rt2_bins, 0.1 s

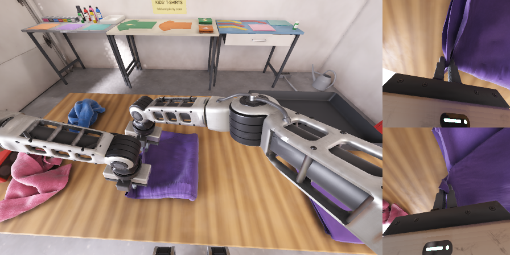R 434 185 44, 1 23 -97, -8 -97 -23, 5. L 292 195 45, 2 23 -97, -7 -97 -23, 10. Base. Head 0 48. Camera 119 0 517, 67 0 -74, 0 -100 0

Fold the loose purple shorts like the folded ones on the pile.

0 128 129 126 129 128 126 245 128 129 125 129 129 129 242 128 128 128 128 128
